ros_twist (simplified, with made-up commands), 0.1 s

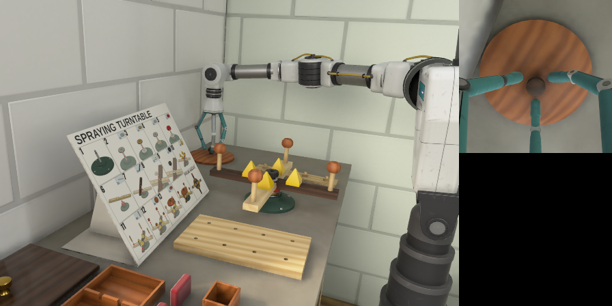R 749 -344 838, 0 0 -100, -100 1 0, 42, tips 0 -27 200, 23 14 199, -24 14 199. Base. Camera 178 943 1270, 34 -89 -30, -93 -37 5

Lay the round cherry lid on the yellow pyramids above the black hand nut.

twist: {linear: {x: 0.000, y: 0.000, z: 0.000}, angular: {x: 0.00, y: 0.00, z: 0.00}}
gripper: {position: 0.030}
thumb: {thumb_x: 0.000, thumb_y: 0.050, thumb_z: 0.000}
index: {index_x: -0.050, index_y: -0.030, index_z: 0.000}
middle: {middle_x: 0.050, middle_y: -0.030, middle_z: 0.000}
cmd_vel: {linear: {x: 0.000, y: 0.000}, angular: {z: 0.00}}
